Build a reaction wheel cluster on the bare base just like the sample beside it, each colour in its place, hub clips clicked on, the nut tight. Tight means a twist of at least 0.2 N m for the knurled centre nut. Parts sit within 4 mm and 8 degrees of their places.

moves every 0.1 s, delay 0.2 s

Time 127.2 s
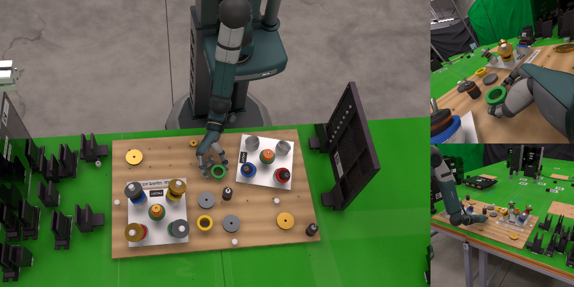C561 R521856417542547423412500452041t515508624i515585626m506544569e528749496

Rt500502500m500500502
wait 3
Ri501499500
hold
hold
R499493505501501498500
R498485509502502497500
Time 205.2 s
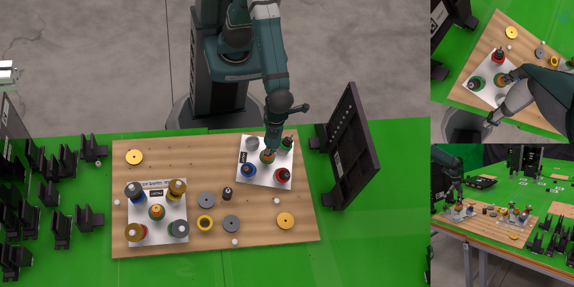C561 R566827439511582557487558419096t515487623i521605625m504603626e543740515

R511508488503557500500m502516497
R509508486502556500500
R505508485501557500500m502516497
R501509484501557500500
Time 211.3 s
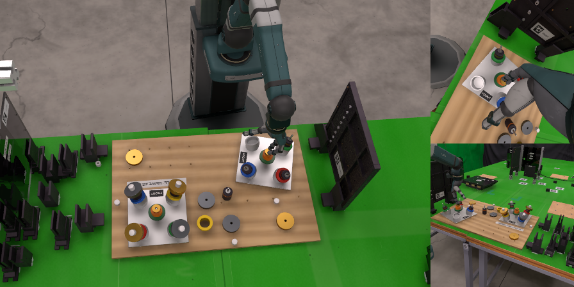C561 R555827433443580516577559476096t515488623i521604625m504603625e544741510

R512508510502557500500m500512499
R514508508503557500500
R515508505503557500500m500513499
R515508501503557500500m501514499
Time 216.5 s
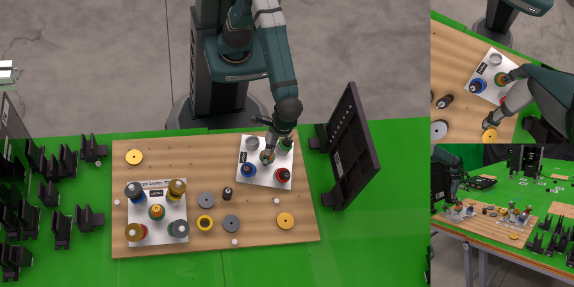C561 R560827419482580442524560576096t515488623i521606624m504607625e545742509

R497511501500510500500
R489510500499537500500
R486509502499553500500m500504500
R485509505499558500500i500505498m501505500
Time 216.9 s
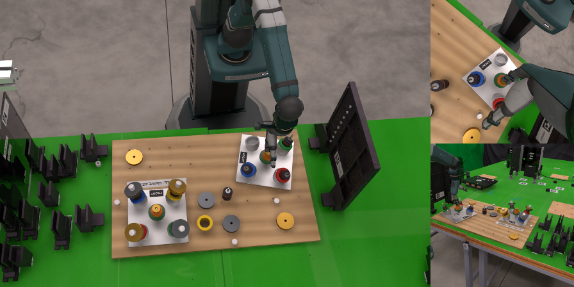C561 R563828420495580441507560580096t515488623i521602625m504603625e546742509

R486509508498558500500i500506498m501507500
R487509510498558500500i500507497m501508500
R490509512498558500500i501509497m501509500
R493509515499558500500
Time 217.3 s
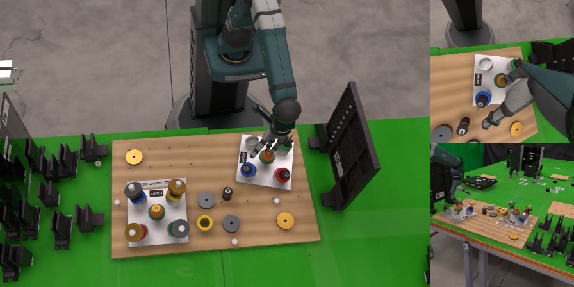C561 R557828423456580460558560555096t515488623i521601626m503602625e545743508

R496509516500558500500i501509496m501510500
R500510516500558500500i500509496
R503510515501558500500i501509496m502510500
R506509514502558500500i500510496m501511500
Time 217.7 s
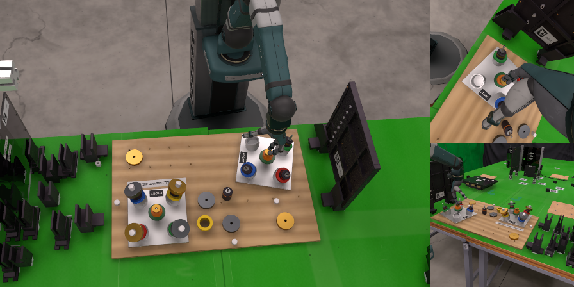C561 R555828432441580511578560482096t515487623i521603625m504603625e544742509

R510509512502558500500m501512500
R512509511503558500500i500510496m501513499
R514509508504558500500
R516509504504557500500m501514498
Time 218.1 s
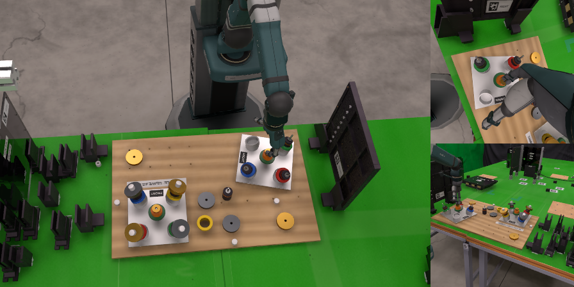C561 R560828438471582550539557428096t515487623i521607624m504603626e543740513

R516510501504557500500m501514498
R516510497504558500500i501503499m501515498
R515509494504558500500i500497501
R514510492504557500500i500494502m502517497
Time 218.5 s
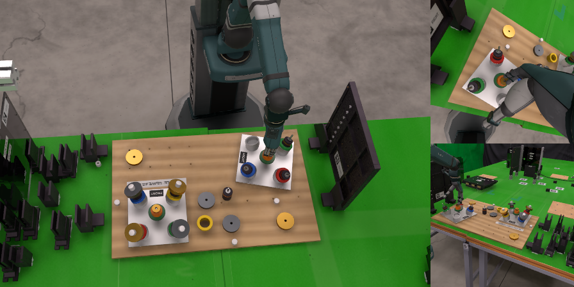C561 R568828438521582554474558423096t515488623i521613621m504603626e543740515

R512510489503557500500i500494502m502517497
R509510487503558500500i500495502m503518497
R506510486503558500500i499494502
R504511484502558500500i498493502m502518496
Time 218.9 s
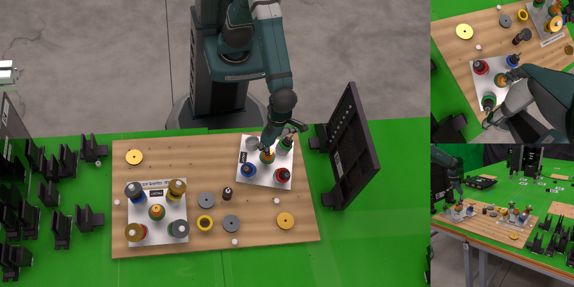C561 R573828432556580520426560469096t515487623i522610622m504604626e543740515

R500511485501558500500i497493502m502519496
R497511485500558500500i496493502
R497511489499544500500i495493502
R500511493499521500500i498499501m501518497
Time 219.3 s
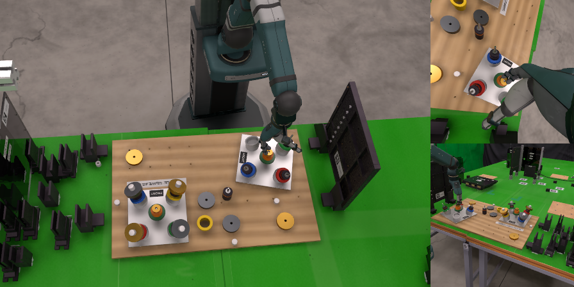C561 R572828424554580473429560537096t515487623i524607623m504605625e545741513

R502511496i500503500
hold
R502511498497501499500m499517497
R501511497497504499500m498517497
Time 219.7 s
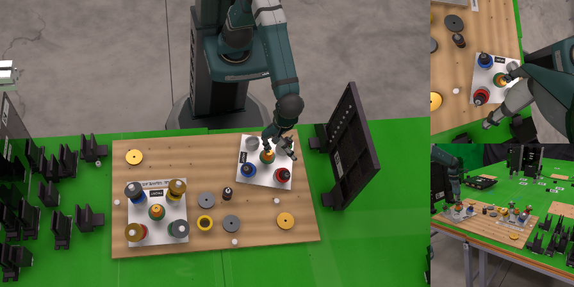C561 R571828422543581461441558556096t515488623i521605624m506607625e546741511

R498511494497520499500
R494511492497535499500m497517497
R496511493497527499500
R500510496497511499500m497516497
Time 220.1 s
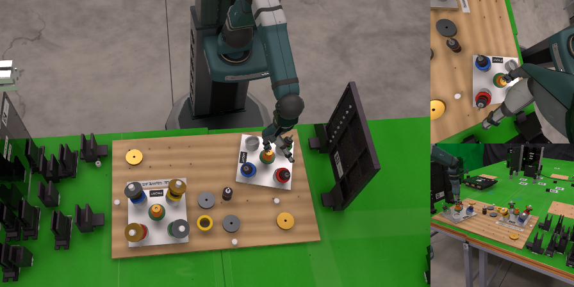C561 R569827421535581453452558566096t515488623i521605625m506607625e546742510

R502505497m496515497
R502499497
R502499498m496513497
R501500500m496509498
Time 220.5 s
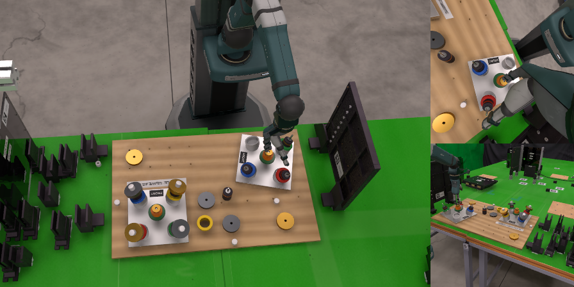C561 R568827420527582449463558573096t515488623i521605625m506609625e546742509

Rm496506498
Rm497503499
Rm497501499
Rm498499500
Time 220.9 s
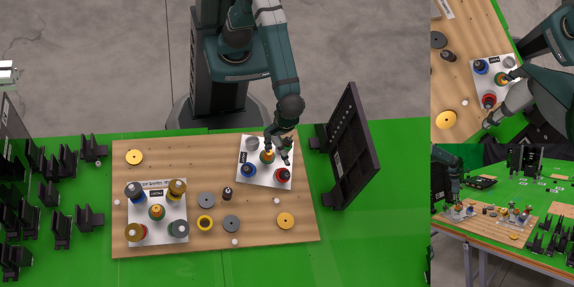C561 R568826419527580447464560572096t515487623i521605625m504615624e546742510

Rm498498500
R500502500m499496501
Rm499495501
Rm500495501
Rm501495501
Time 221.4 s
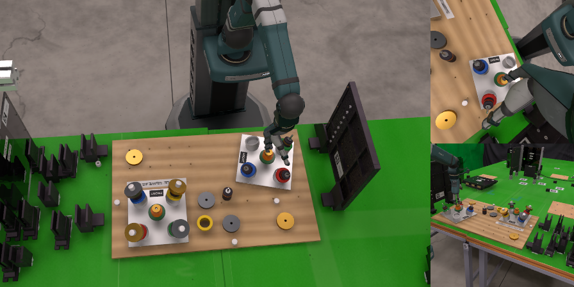C561 R568826420527580447464560572096t515487623i521605625m502613624e545741511

Rm502497500
Rm502498500
Rm501499500
hold
hold
